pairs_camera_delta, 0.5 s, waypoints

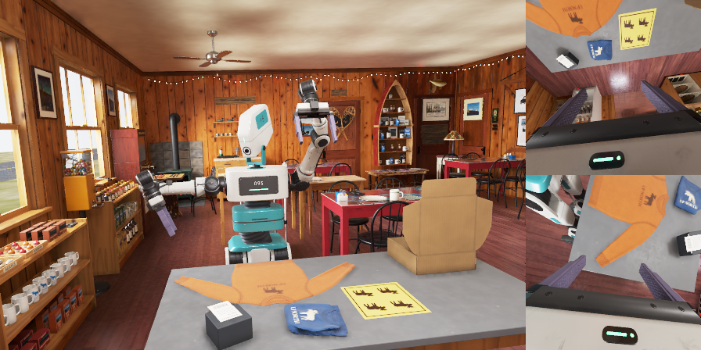R -397 245 1518, 45 89 8, 20 -1 -98, 128. L 220 -140 1372, 10 91 -41, 99 -5 12, 128. Base. Camera 672, -4 -99 -13

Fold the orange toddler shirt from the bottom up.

R: position x=+85 y=+55 z=-42 rotation rx=+22.7 ry=+29.9 rz=-2.5 | L: position x=+0 y=+0 z=+0 | base forward=+0 left=+0 turn_left=+0.0
